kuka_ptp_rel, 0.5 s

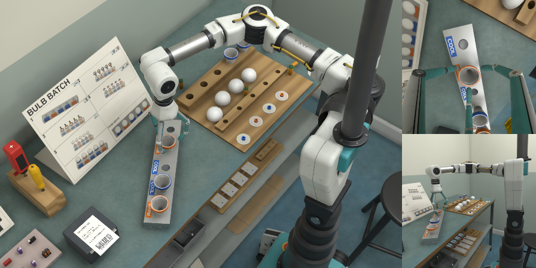R joints 100 12 -96 79 -84 86 77, 543 84 75, 0 0 -100, -98 19 1, 70, tips 0 -42 199, 36 21 199, -36 21 199. Torso joints 293. Base. Camera -160 900 1488, 35 -50 -79, -82 -57 0

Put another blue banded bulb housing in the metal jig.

PTP_REL {A1 2.63, A2 8.91, A3 1.35, A4 5.25, A5 1.48, A6 2.64, A7 0.31}
GRIP(70.7)
SET_thumb({thumb_x 0.0, thumb_y 0.3, thumb_z 1.0})
